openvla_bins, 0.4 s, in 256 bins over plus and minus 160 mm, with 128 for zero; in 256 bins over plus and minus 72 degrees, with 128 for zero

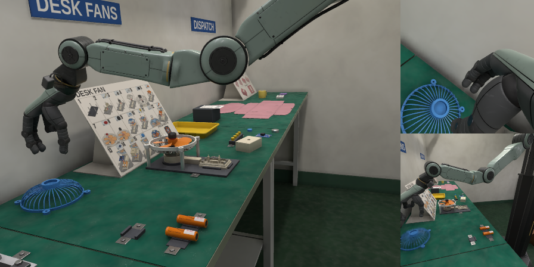R -391 34 814, 7 96 26, -94 -2 33, 62, tips 19 15 149, 31 96 150, 8 97 150, -13 48 80. Base. Camera 1156, -6 -97 -25

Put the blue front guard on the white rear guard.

124 154 130 128 123 126 138 128 128 128 128 128 128 128 128 128 128 128 128 128 128 128
